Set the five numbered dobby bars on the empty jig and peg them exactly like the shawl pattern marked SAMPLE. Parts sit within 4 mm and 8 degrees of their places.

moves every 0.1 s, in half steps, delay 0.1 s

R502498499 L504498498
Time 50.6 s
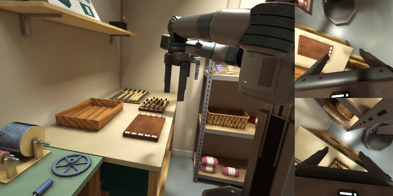C515 R597550626500600500527500404128e536481568 L529542428500600500527500404128e567483352

R489496496 L506498484500498500500
R467494492 L508498463500496500500
R435490485 L512498429500490500500
R404486476 L518498396500486500500
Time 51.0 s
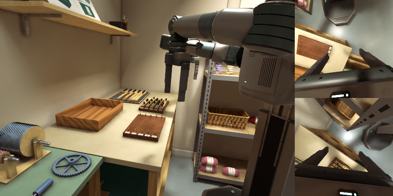C515 R594550625500600500526500404128e535481566 L529542425500600500528500404128e568483351

R382482464500496500500 L522498371500484500500
R372480451500490500500 L524498359500482500500
R375478436501480502500 L525498354500482500500
R382478422501472502500 L525498354500480500500e584508403
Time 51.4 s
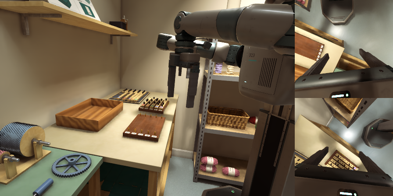C515 R575547619501600500529500404128e529482552 L532542406500600500536500407128e577485337

R393478408501464502500 L525496352500480500500e590504407
R398478396498458501460 L525496352500480500500
R403478392498454501460 L525498352500480500500
R405478388498454501460 L525498352500480500500
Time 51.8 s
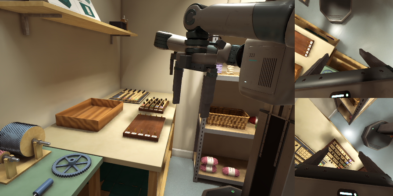C515 R557544605500600500548500412110e524481531 L536542382500600501546501411128e591486321

R407478392500454500460 L525498352498482501500
R411478395500456500460 L525498352498482501500
R421482407500460500480 L525498352498482501500
R439486425498468501500 L526496354499480498500e581504456
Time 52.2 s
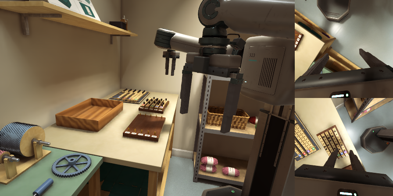C515 R542541588501600501568500427036e524480508 L540542359500600501555501417128e606488310

R460490450498478501500 L526496354499480498500
R479494475 L525496354498480501500
L524498359498480501500
L524498362498482501500
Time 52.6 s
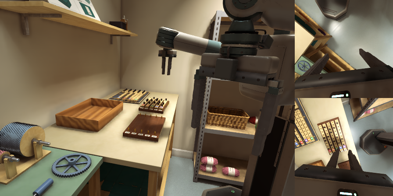C515 R536539579501600500576500435036e525480497 L543542335500600501564501423128e620489303

L522496380498484501500
L517496403498488501500
L511496437497492499500
hold
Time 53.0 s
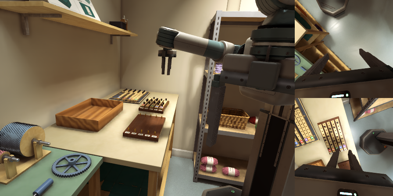C515 R536539579500600500577500436036e525480496 L547542316499600501570501429128e629490300

L504498489
L502498499500498500500
hold
hold
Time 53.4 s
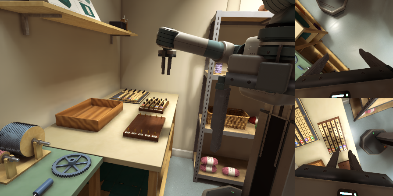C515 R535539579500600500576500436036e525480496 L547542313500600500571500430128e630490300

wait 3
R504500505 L503496505
hold
hold
R502498504 L504496503
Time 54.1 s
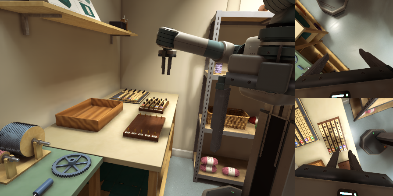C515 R536539579500600500576500436036e525480497 L547542314500600501571500430128e630490300

hold
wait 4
R503502505503500501500
R502504508
R502504513504500500500e500506496
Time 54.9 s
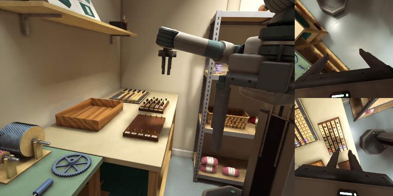C515 R536539580500600500576500436036e525479497 L547541314500600501571500430128e630490300

R500506518505498497500e500504496 Le492494502
R500508522509498496500e500506496
R500510527511498495500e500506496
R500510531513498496500e500510496
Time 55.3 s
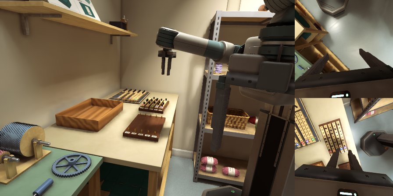C515 R536540582501600503577501436036e525480497 L547541314500600501571500430128e630490300

R500512536513498496500e499510494
R500512540515496495500e498514492
R498514546519496493500e499514494
R496514551522496494500e499514494
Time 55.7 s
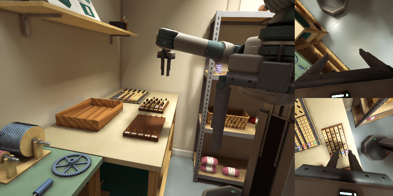C515 R535542587504599511578504437036e525481496 L547541314500600501571500430128e630490300

R494514552523496493500e500514491
R493512555524494495500e499518494
R491512558526494494500e499518494
R489510563528494493500e498522492
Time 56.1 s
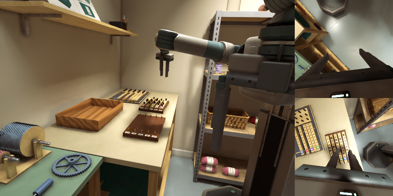C515 R534544595507597523579508440036e525483496 L547541314500600501571500430128e630490300

R485510565530494494500e499522489
R482510569532492493500e499522494
R478506569533492495500e499526489
R474504570535490494500e499524494
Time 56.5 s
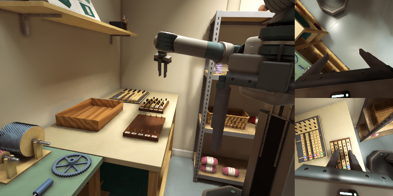C515 R532546605509592538582514444036e525485495 L547541314500600501571500430128e630490300

R470502570536490496500e499528489
R467498569538490497500e500524491
R463496569539490499500e500524491
R457492568539488499500e500524491
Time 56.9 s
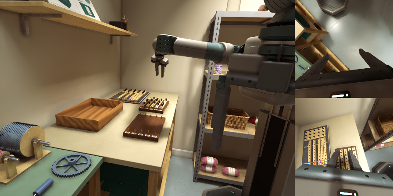C515 R527547616510583555585522452036e525489494 L547541314500600501571500430128e630490300

R454490565542488499500e500530491
R448486561542486499500e500532491
R445484556543486501500e501532488
R441480551544484503500e501534488
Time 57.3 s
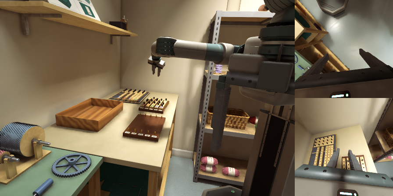C515 R519546626506568573588531464036e525492493 L547541314500600501571500430128e630490300

R437478544546484504500e498534487
R434474539547484506500e501532488 L501496502
R430474530546484508500e503534488
R430470521546484508500e503536488
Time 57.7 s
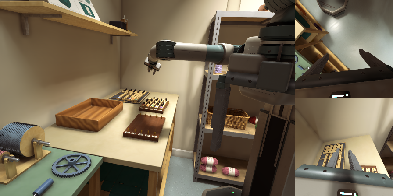C515 R509542633498549587590539480036e525496492 L547541314500600501571500430128e630490299

R428466513547482510500
R428464504548482512500e505538491 Le491504500
R428464493549480514500e504538489
R434464483547480515500e504544489 Le496496500
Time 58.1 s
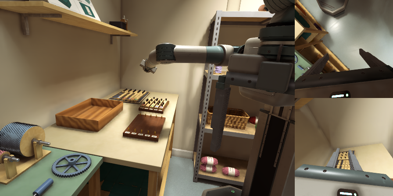C515 R497537636488525596588547499036e525500491 L547541314500600501571500430128e630490300

R435464472548480517500e505540491
R439462461548480517500e505540493
R442462450548480517500e505538493
R448458443550480516500e506542495
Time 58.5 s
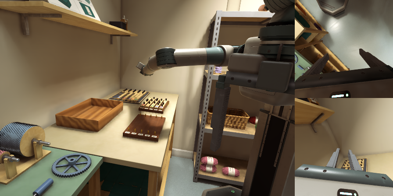C515 R486532632477497597583552521036e526506489 L547541314500600501571500430128e630490300

R454454438555480513500e504540500
R459446435561482506500e504550509
R461434434571486494500e504556518
R461416434585494478500e505572533
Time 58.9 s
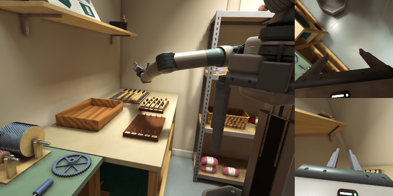C515 R478525622468468589576548545036e527513489 L547541314500600501571500430128e630490300

R459404435603504461500e507584550
R456400437613516449500e507590565
R453410441617528443500e510590575
R449424441617534443500e513586581
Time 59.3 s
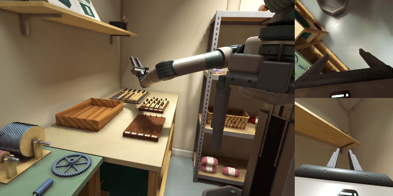C515 R471511611459435564580507559036e527524495 L547541314500600501571500430128e630490300

R448440439618540445500e517582581
R447458432618540451500e521578583
R446478426618540455500e524574582
R447498419619538462500e527572583
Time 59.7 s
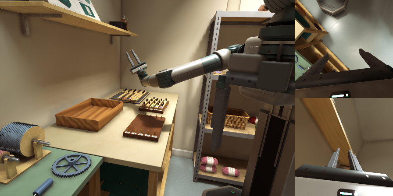C515 R463500601445420525583452527036e529537507 L547541314500600501571500430128e630490300

R449518414620534468500e531568581
R452538410621530474500e533564582
R457558407624524480500e536558583
R463576407626518485500e540554585
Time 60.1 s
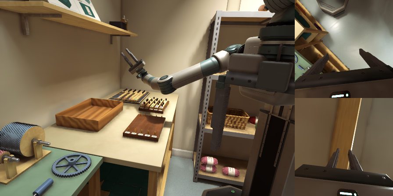C515 R454501588432428486572437473036e534547519 L547541314500600501571500430128e630490300

R472594407630510488500e541550589
R480608409632502491500e544544594
R489610419628494493500
R497598435618486491500
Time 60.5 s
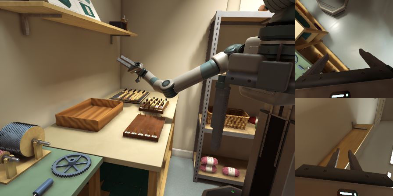C515 R449514573425456450565467431036e540556533 L547541314500600501571500430128e630490300

R500574451600482487500e531502596
R502548468585482483500e522488591
R500524478570486479500e515476586
R498506487557490476500e512468579
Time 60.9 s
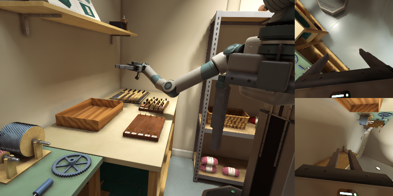C515 R448528563429497430570507429036e545558547 L547541314500600501571500430128e630490300

R497496490548494474500e509462573
R499496494543498474500e509462569
R501500497541500475500e509462564
R503508501541502475500e510462562
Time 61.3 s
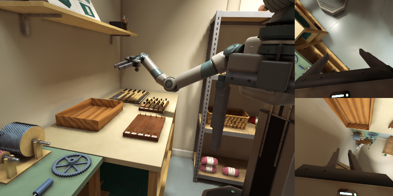C515 R447529561434528430575517436036e547553560 L547541314500600501571500430128e630490300

R504514505539504474500e511462559
R505520506537506475500e512462556
R508526512537506475500e515464553
R510530515535508476500e516464550
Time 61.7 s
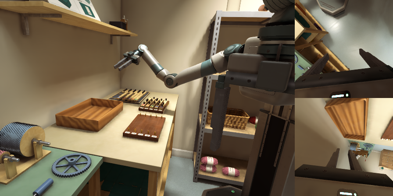C515 R448531561439551440577521439036e549547569 L547541314500600500571500430128e630490300

R514536520535508476500e515464548
R516538523533508477500e516464546
R518542527531508478500e516468541
R519542531530510479500e517470539
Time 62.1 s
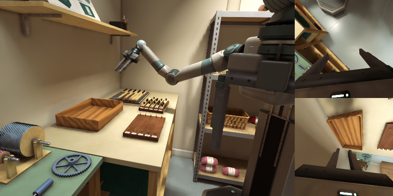C515 R449537564444570455577522440036e552542578 L547541314500600500571500430128e630490300

R523544533530510479500e516470537
R525544537529510481500e518472536
R526544539529510481500e517472534
R526542540527510482500e518474531
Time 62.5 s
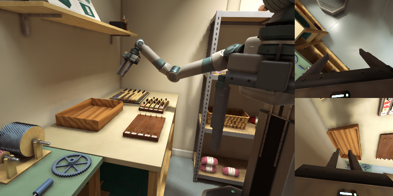C515 R452544569451582470576524440036e555537584 L547541314500600500571500430128e630490300

R528542540525510483500e514474529
R528538540523510484500e515476526
R529538541522508485500e514478524
R529536541520508486500e512480521
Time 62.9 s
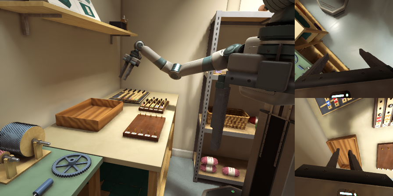C515 R456551576458590485575526439036e558533590 L547541314500600500571500430128e630490300

R528534540518508487500e511480519
R527530538516508488500e512484516
R528528535517508489500e510484515
R527526533515508490500e509486513
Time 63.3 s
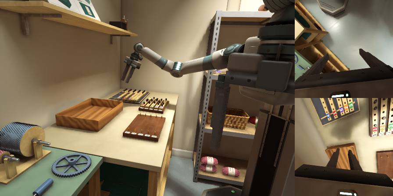C515 R460557582464593497574526439036e560530594 L547541314500600500571500430128e630490300

R525522532513506491500e508488512
R523520529512506492500e507490510
R519516526510504493500e506490508
R519514522508504494500e503492505
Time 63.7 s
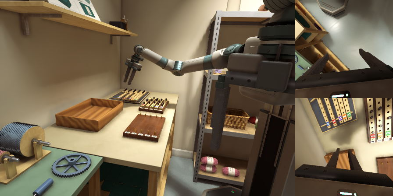C515 R463561587469595506574528438036e563528597 L547541314500600500571500430128e630490300

R516510519508504494500e501494502
R514508515e501496502
R510506511505502497500e500498500
R508504507
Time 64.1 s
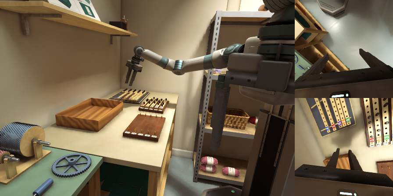C515 R466564591473596511573528438036e564526598 L547541314500600500571500430128e630490300

hold
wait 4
R504496498
R503496496
hold
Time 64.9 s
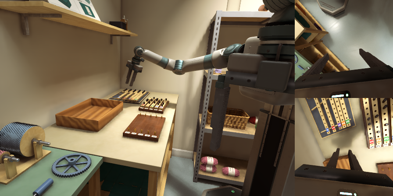C515 R466564591473596512573528438036e564526598 L547541314500600500571500430128e630490300

hold
hold
hold
B500498500
B502490498
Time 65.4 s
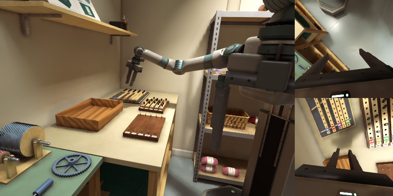C515 R466564591473596512573528438036e564526598 L547541314500600500571500430128e630490300

B504479496
B507466493
B508456491
R500504509 B510447489
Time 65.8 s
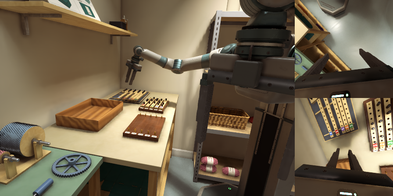C515 R464563603473595513572529437036e562526607 L540542324500600501570501429128e624490307

B511441488
B512437487
B512435487
B512436487
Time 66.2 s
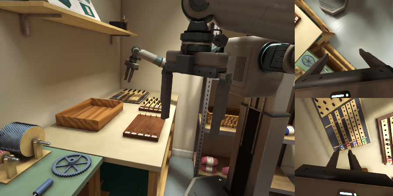C515 R457564634474596514570528434036e556526633 L524541353500600501568500426128e608490331

B511439488
B510444488
B509451490
B507460492
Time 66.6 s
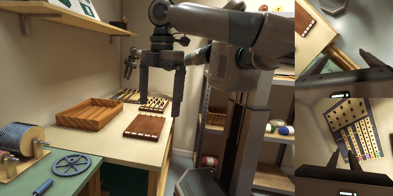C515 R452564666474596514567528432036e551526661 L509541382500600500565500424128e592490358

B505471494
B503482496
hold
hold
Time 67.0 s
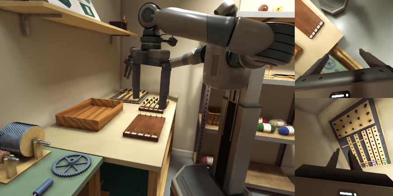C515 R451564679475596514566528431036e549526675 L503541395500600500564500423128e584490371

hold
hold
hold
hold
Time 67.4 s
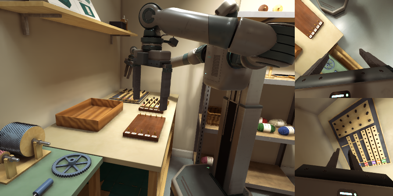C515 R451564678474596515566528431036e549526675 L503541394500600501564500423128e584490371

hold
hold
hold
hold
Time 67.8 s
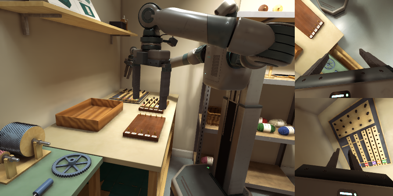C515 R451564678474596515566528431036e549526675 L503541394500600500564500423128e584490371

R502498499
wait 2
R508506485496490493500
R513514471490482485500
R518522460487474478500
